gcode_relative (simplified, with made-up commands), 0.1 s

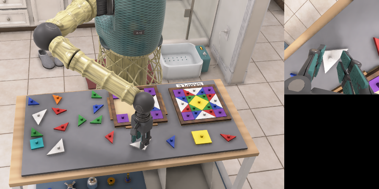R 825 -97 907, 0 0 -100, -82 -57 0, 40. Base. Camera 1801 -341 2124, -71 17 -68, 18 98 6

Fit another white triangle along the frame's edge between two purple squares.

G91 G1 X0.1 Y-0.6 Z-4.1 A0.0 B0.0 C0.0 S29.8
